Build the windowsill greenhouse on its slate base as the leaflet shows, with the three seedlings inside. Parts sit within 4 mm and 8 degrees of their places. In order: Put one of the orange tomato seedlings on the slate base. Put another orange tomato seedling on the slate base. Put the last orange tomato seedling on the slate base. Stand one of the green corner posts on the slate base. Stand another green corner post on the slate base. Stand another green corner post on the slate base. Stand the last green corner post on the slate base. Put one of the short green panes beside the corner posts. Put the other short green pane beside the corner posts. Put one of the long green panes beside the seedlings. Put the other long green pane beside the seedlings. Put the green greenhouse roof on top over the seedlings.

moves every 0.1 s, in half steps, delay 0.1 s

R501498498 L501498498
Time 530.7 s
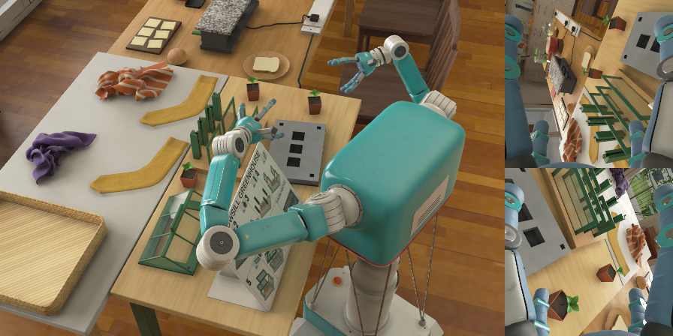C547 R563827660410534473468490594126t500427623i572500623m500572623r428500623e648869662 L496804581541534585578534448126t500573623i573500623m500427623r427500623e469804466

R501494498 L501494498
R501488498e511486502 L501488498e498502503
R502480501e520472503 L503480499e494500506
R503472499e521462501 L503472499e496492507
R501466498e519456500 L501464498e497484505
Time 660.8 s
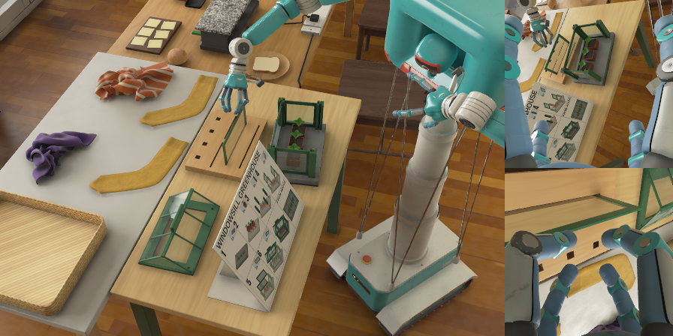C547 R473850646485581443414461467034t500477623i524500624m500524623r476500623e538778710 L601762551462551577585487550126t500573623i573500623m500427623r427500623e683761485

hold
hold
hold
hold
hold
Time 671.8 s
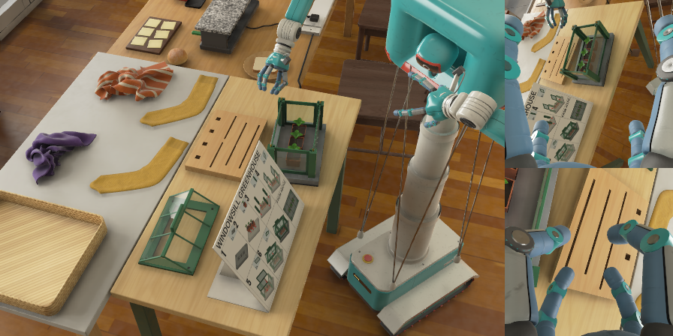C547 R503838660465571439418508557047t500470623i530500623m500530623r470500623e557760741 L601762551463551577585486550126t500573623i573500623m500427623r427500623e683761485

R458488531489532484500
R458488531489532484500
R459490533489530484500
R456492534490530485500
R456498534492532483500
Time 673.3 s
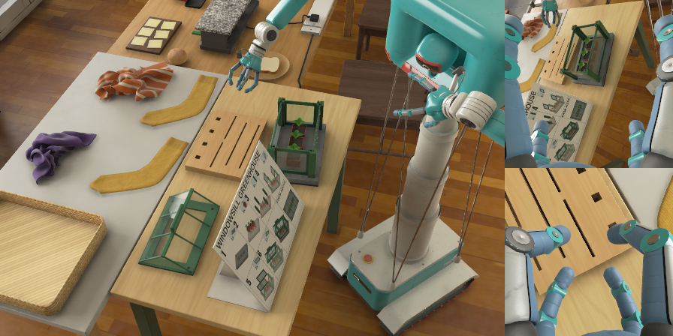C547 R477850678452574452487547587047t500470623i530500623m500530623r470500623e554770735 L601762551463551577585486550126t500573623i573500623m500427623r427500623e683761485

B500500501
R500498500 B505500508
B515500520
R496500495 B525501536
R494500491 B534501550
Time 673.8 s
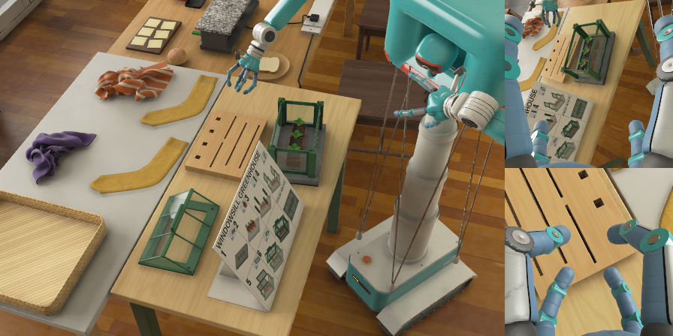C547 R475850674453574451485548587047t500470623i530500623m500530623r470500623e549770732 L601761549461551576585487552126t500573623i573500623m500427623r427500623e683761484

L499500495 B541501561
R500498500 B547503570
B551505574
R500498496 B553506573
B554507571
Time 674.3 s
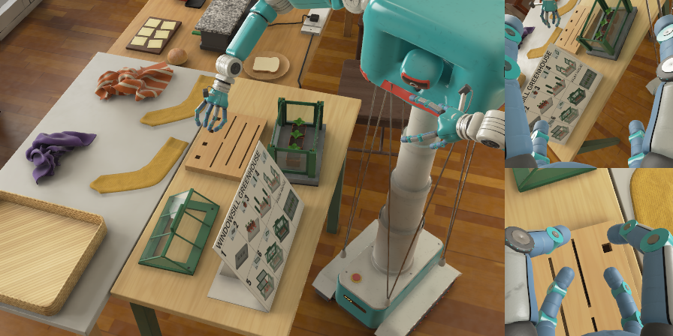C547 R449850620465574442466548581047t500470623i530500623m500530623r470500623e509770693 L600762526445551566571487569126t500573623i573500623m500427623r427500623e695761481

B551508560
B545509544
B538510529
R501496505 B529512516
R500496507 L500496504 B519513503
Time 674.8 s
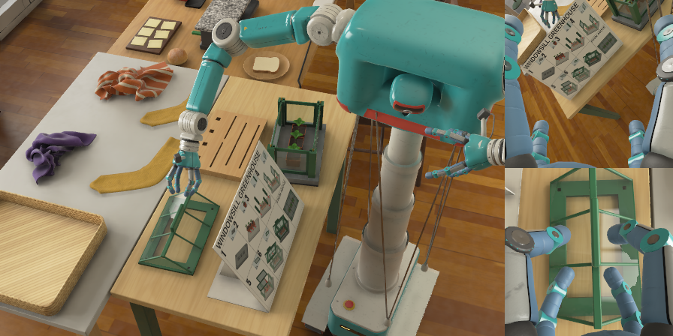C547 R435850549483574435445547569047t500470623i530500623m500530623r470500623e473770638 L605762501429551549549486586126t500573623i573500623m500427623r427500623e710761485

B508514490
hold
R504496509
L502498504
hold
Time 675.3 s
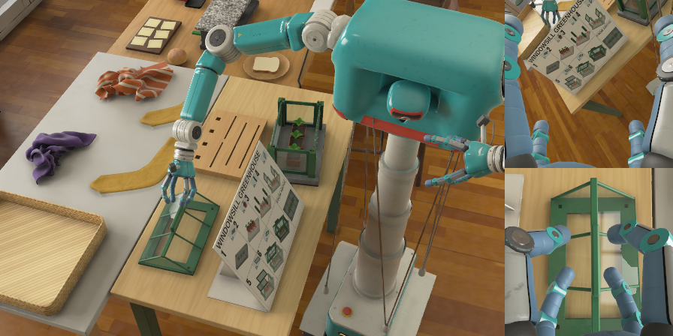C547 R433850545483574435445547569047t500470623i530500623m500530623r470500623e470770632 L603761497429551548549487586126t500573623i573500623m500427623r427500623e708761480

hold
hold
hold
R498520508t500504500i495500500m500495500r505500500 B500500500
R493548512
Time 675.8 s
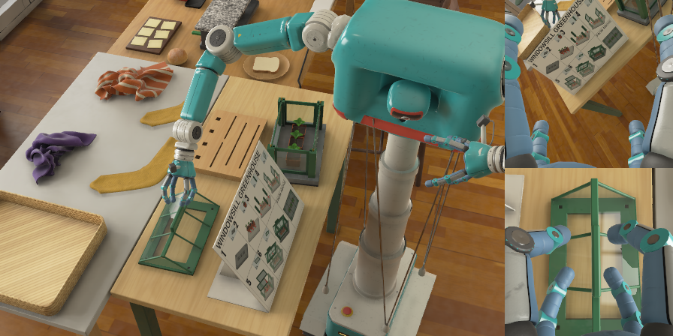C547 R433850544483574435445548569047t500470623i530500623m500530623r470500623e470770632 L603762496429551548549486586126t500573623i573500623m500427623r427500623e708761480

R490566508t500504500i495500500m500495500r506500500
R490570508t500504501i495500500m500494500r506500500
R495560501t500504501i495500500m500495500r506500500
R496544491t500505500i495500500m500494500r506500500
R497522489t500506500i495500500m500494500r506500500
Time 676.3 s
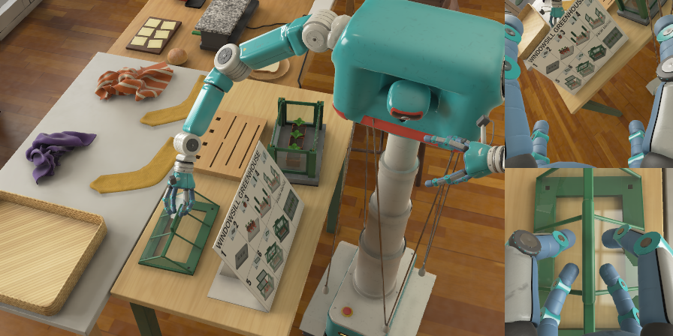C547 R431867546483574435445548568034t500476624i524500623m500523623r478500624e477786627 L603762496429551548549487586126t500573623i573500623m500427623r427500623e708761480

Rt500506500i495500500m500494500r506500500
Rt500505500i495500500m500494500r506500500
Rt500506500i494500500m500494500r506500500
Rt500506499i494500499m500498499r501500499
Rt500501500i494500500m500499499
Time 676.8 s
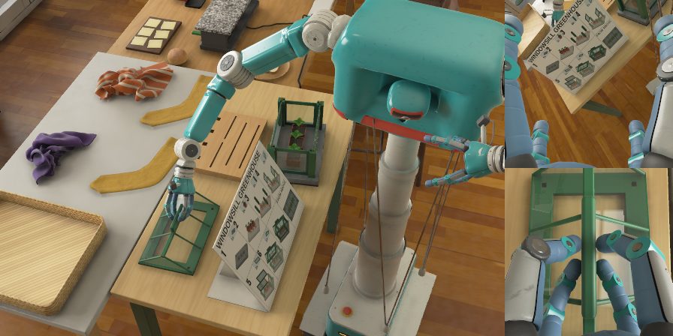C547 R430870545483574435445548568020t500483624i517500624m500516624r484500624e478789625 L603762496429551548549487586126t500573623i573500623m500427623r427500623e708761480

Rt500509495i488500493m500485492r516500492
Rt500517490i477500485m500473484r528500483
Rt500521487i473500480m500470480r531500479
Rt500516491i478500486m500476486r525500485
hold
hold
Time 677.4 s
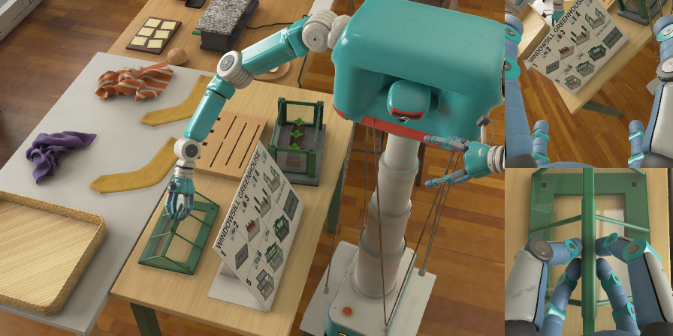C547 R430870545483574435445547569015t500486623i514500623m500514623r486500623e478789625 L603762496429551548549486586126t500573623i573500623m500427623r427500623e708761480

R500484500
R500464500
R502440501t500517490i477500485m500475484r526500483
R503416502500498500500t500519488i474500482m500472481r529500480
R503414502t500521486i472500479m500469478r531500477
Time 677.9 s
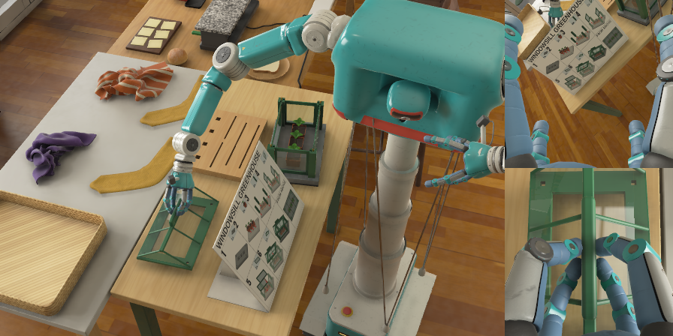C547 R430861545483574435445547569014t500486623i514500623m500514623r486500623e475783628 L603762496429551548549486586126t500573623i573500623m500427623r427500623e708761480

R503432502t500522486i470500478m500468477r532500476e478440517
R502458501t500521486e486460508
R501478498e495484501
hold
R502496501
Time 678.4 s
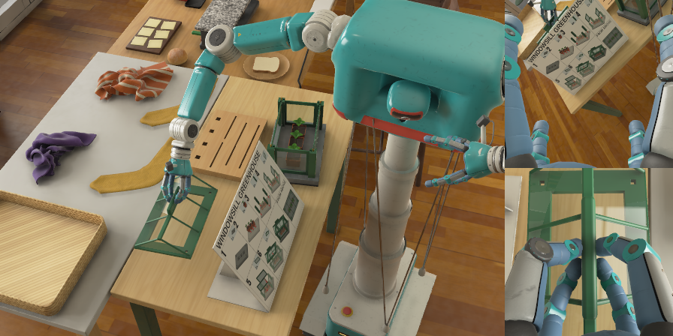C547 R430849545483574435444547568014t500487622i514500622m500514623r486500623e470770632 L603762496429551548549486586126t500573623i573500623m500427623r427500623e708761480

hold
B497500497
B489500488
B478500473
R504492512 B466500461
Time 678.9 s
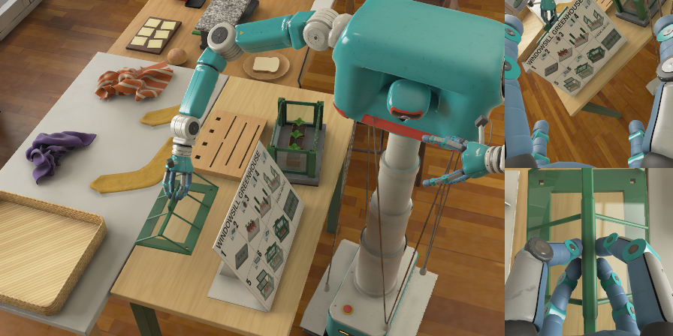C547 R431849551482575436446547570014t500487622i514500622m500514623r486500623e472770636 L602762498430551550551486585126t500573623i573500623m500427623r427500623e707761481

R504490512 B455499451
L503496507 B448499439
R501496503 B442499425
B438499417
B437499411
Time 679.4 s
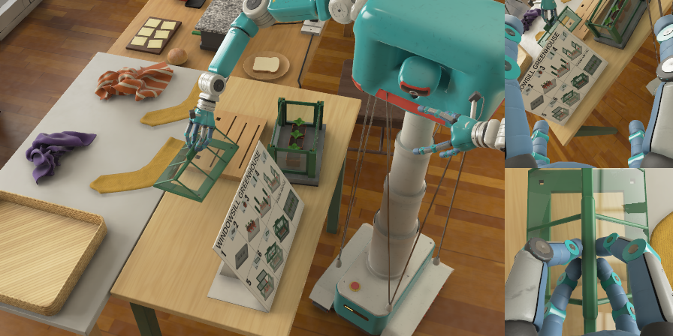C547 R445849607471574440460547578014t500487622i514500622m500514623r486500623e498770679 L604762523441551562566486574126t500573623i573500623m500427623r427500623e703761486

R503492502499502502500 L503498502 B440497409
R502496501 B444497406
Rm499468476r532501476 B450498409
B458498419
R502494497 B469497433
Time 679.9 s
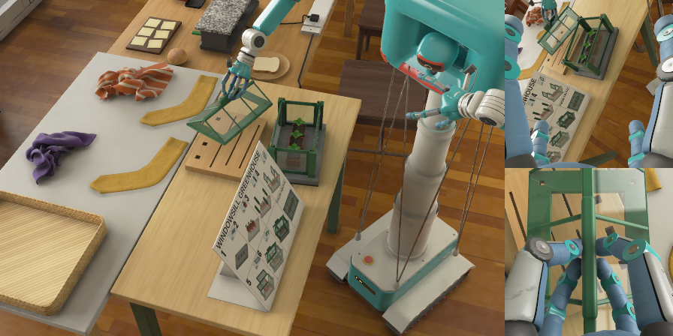C547 R472849669457574448479547585014t500487622i514500622m500514623r486500623e541770728 L608762552455551573580487558126t500573623i573500623m500427623r427500623e697761493

R497496493 L499500495 B481496445
L495500497 B492497461
R496500495
R500496493500498500500i470501477m499468476r532501476 L503498495
R503494495i470501477m499468476r532501476 L508496495
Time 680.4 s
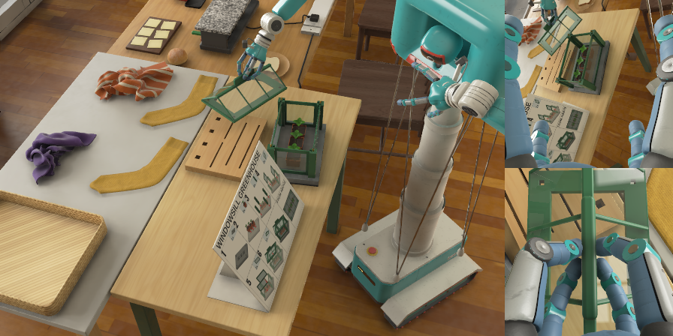C547 R482849691452574453488547587014t500487622i514500622m500514623r486500623e561770746 L605762561464551578586486549126t500573623i573500623m500427623r427500623e687761493

R503494502i470501477m499468476r532501476
Ri470501477m499468476r532501476
Ri470501477m499468476r532501476
Ri470501477m499468476r532501476
Ri470501478m499468476r532501477
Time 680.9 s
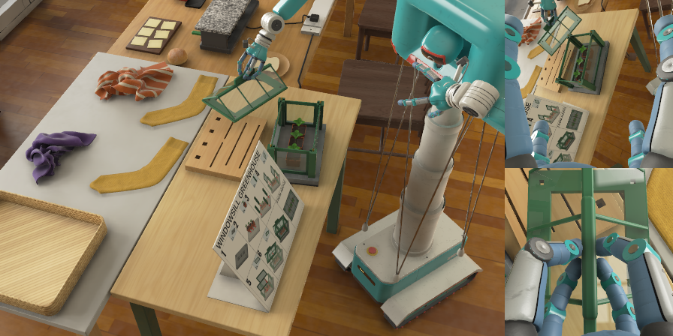C547 R483849691452574453488547587014t500487622i514500622m500514623r486500623e562770746 L605762560464551578586486549126t500573623i573500623m500427623r427500623e687761493

Ri470501478m498468476r532501477
R502492501i470501478m498468476r532501477 B500500500
R503470499500496500500i470501478m498468476r532501477
R505444496500492500500i470501478m498468476r532501477
R511420490500488500500i470501478m498468476r532501477
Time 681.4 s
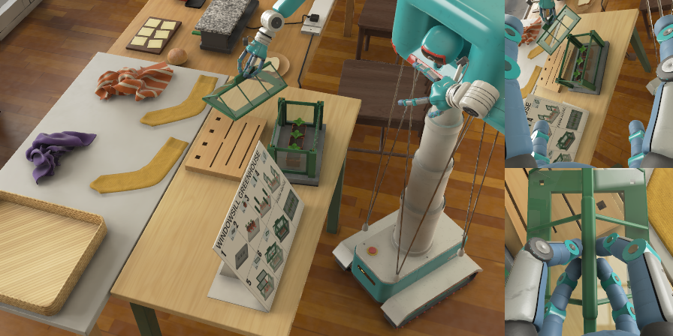C547 R483845691453574452486547587014t500487622i514500622m500514623r486500623e562769747 L606762561464551578586486549126t500573623i573500623m500427623r427500623e687761493

R520408479500482500500i470501478m498468476r532501477
R530408462500480500500i470501478m498468476r532501477
R542422446500478500500i470501478m498468476r532501477
R551442432500478500500i470501478m498468476r532501477
R557464425500478500500i470501478m498468476r532501477
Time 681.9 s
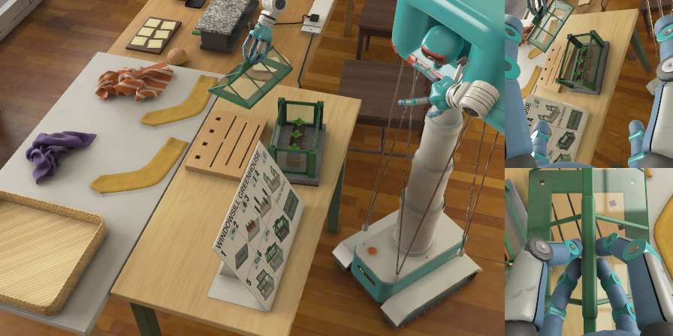C547 R490823681462574445471547583014t500487622i514500622m500514623r486500623e562753751 L606762560464551578586486549126t500573623i573500623m500427623r427500623e687761493

R561484420500476500500i470501478m498468476r532501477
R563498416500476500500i470501478m498468476r532501477
R563506416500476500500i470501478m498468476r532501477
R563510416500476500500i470501477m498468476r532501477
R562510418498478499500i470501477m498468476r532501477
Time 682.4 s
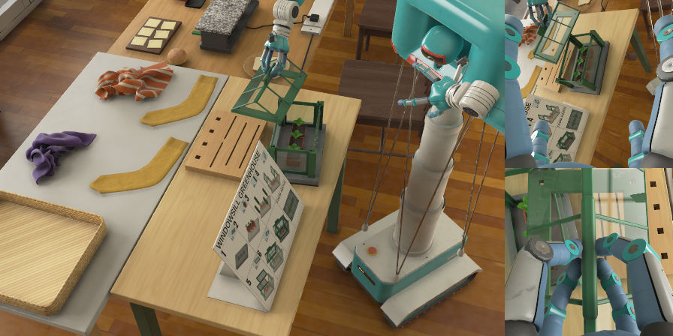C547 R507822658475575438453547575014t500487622i514500622m500514623r486500623e558755748 L605762560464551578586486549126t500573623i573500623m500427623r427500623e687761493

R562510418498480499500t499520487i470501477m498468476r532501477
R561510420500480500500i470502477m498468476r532502477
R558510423500482500500t499520487i470502477m498468476r532502477e480546460
R549506439500486500500t499520487i470502477m498468476r532502477e484536465
R535502458500492500500t499520487i470502477m498468476r532502477e491528473
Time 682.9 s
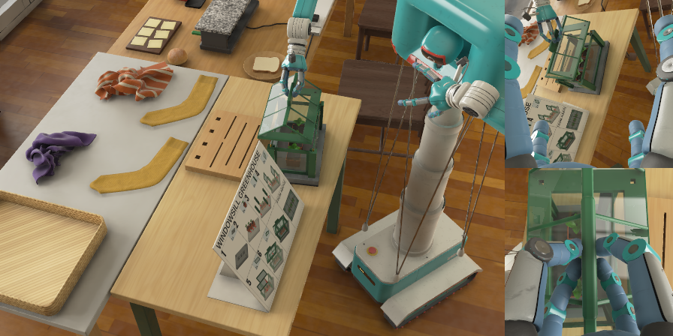C547 R523826636488574434440547565014t500487622i514500622m500514623r486500623e553768738 L605762560464551578586486549126t500573623i573500623m500427623r427500623e687761493

R518500478t499520487i470502477m498468476r532502477e497516486
Rt499520487i470502477m498468476r532502477
Rt499520487i470502477m498468476r532502477
Rt499520487i470502477m498468476r532502477
Rt499520487i470502477m498468476r532502477
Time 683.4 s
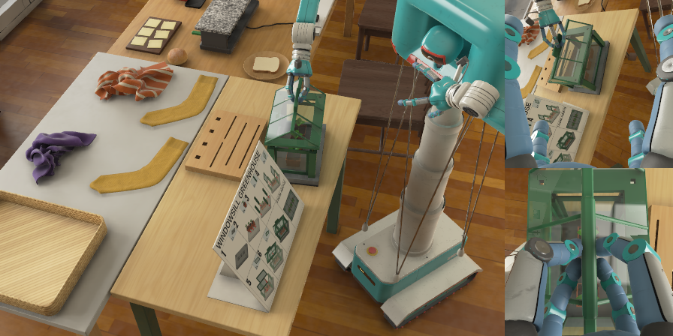C547 R526827631489575434439547564014t500487622i514500622m500514623r486500623e552772735 L605762560464551578586486549126t500573623i573500623m500427623r427500623e687761493

R503502502502500501500t499520487i470502477m498468476r532502477
R505508503503502502500t499520487i470502477m498468476r532502477
R505508503t499520487i470502477m498468475r532502476
R503508502t499520487i470502477m498468475r532502476
R502510501t499520487i470502477m498468475r532502476
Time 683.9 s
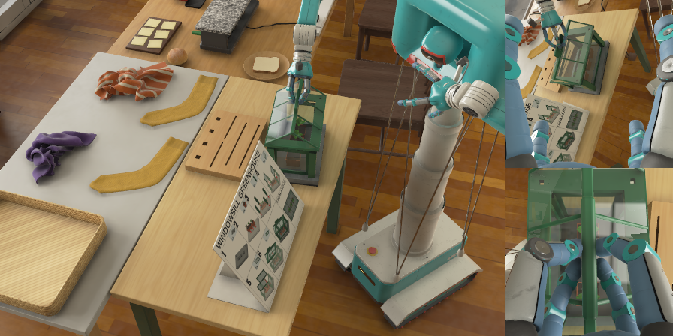C547 R527829632488575436439546565014t500487622i514500622m500514623r486500623e553774734 L605762560464551578586486549126t500573623i573500623m500427623r427500623e687761493

R502512501t499520487i470502477m498468475r532502476
R502514501t499520487i470502477m498468475r532502476
R502514501t499520487i470502477m497468475r532502476
R501506503t499520487i470502477m497468475r532502476
R501500503501500498500t499520487i470502477m497468476r532502477
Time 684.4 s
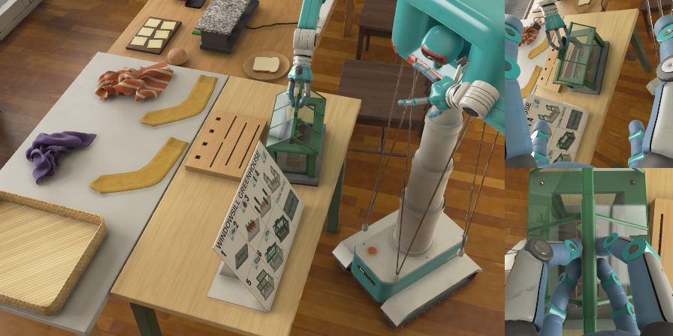C547 R527833632488575435439546565014t500487622i514500623m500514623r486500623e553776734 L606762560464551578586486549126t500573623i573500623m500427623r427500623e687761493

Rt499520487i470502477m497468476r532502477
Rt499520487i470502477m497468475r532502476
R502502501t499516491i476502484m498474483r525502484
Rt500506498i491501496m499490496r509501496
R502500501t500499500i501500500m500501500r499500500
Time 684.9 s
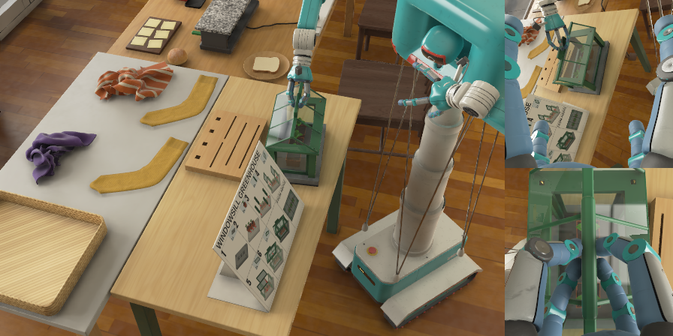C547 R527833632488576436439546565014t500486623i514500623m500514623r486500623e553776734 L606762560464551578586486549126t500573623i573500623m500427623r427500623e687761493

Rt500498500i502500500m500502500r498500500
R502498501t500497500i503500500m500503500r497500500
R502480501t500496499i504500499m500504499r496500499
R502458504t500487499i513500499m500513499r486500499
R505442522t500479500i521500500m500522499r479500499
R511436544t500474501i526500501m500526500r474500500
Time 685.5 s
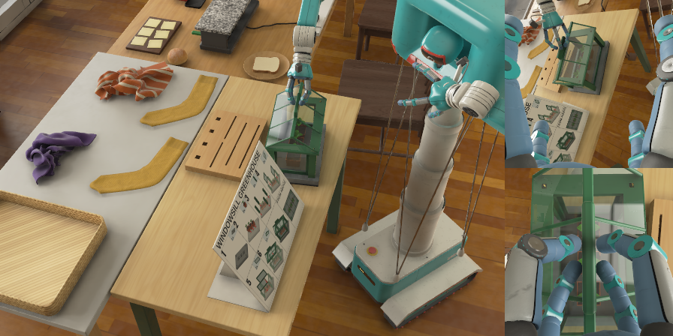C547 R527829632488576436440546565027t500480623i520500622m500520623r481500623e553774735 L605762560464551578586486549126t500573623i573500623m500427623r427500623e687761493

R514448565i521500500m500521500r479500500
R517462576t500489500i513500500e528412557
R513476564e525420543
R508484545
R505490522
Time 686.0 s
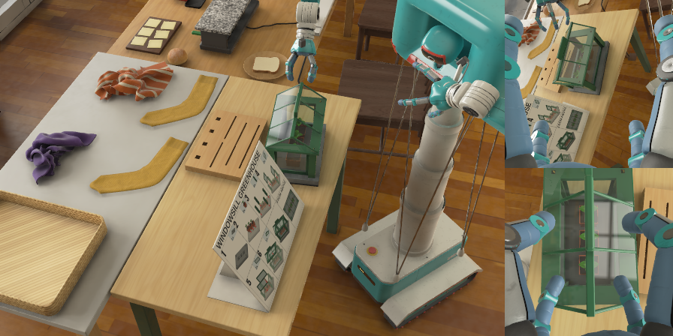C547 R530817648488576436440546565079t500454623i546500623m500546623r454500623e558753748 L606762561464551578586486549126t500573623i573500623m500427623r427500623e687761493

hold
hold
hold
hold
hold
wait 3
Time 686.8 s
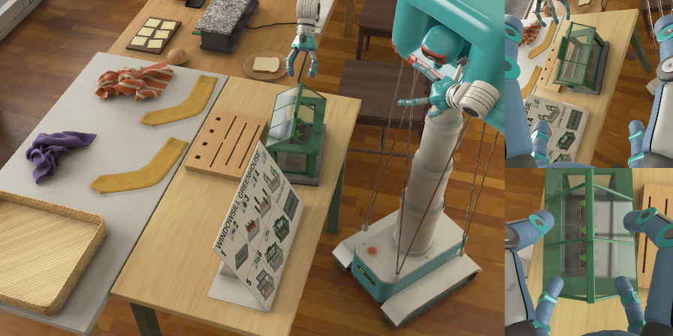C547 R531816651488576436440546565080t500453623i546500623m500546623r454500623e559749749 L606762560464551578586486549126t500573623i573500623m500427623r427500623e687761493

hold
hold
hold
hold
hold
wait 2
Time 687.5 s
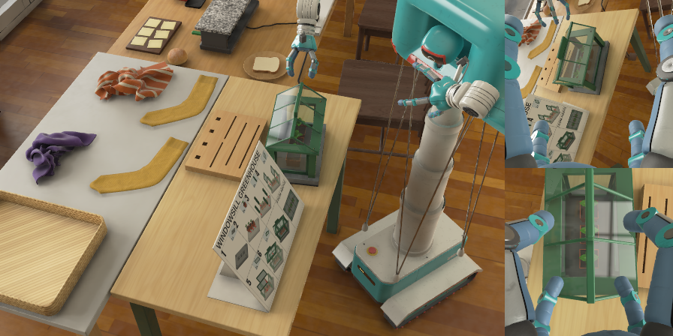C547 R531816651488576436440546565080t500453623i546500623m500546623r454500623e559749749 L606762560464551578586486549126t500573623i573500623m500427623r427500623e687761493

done
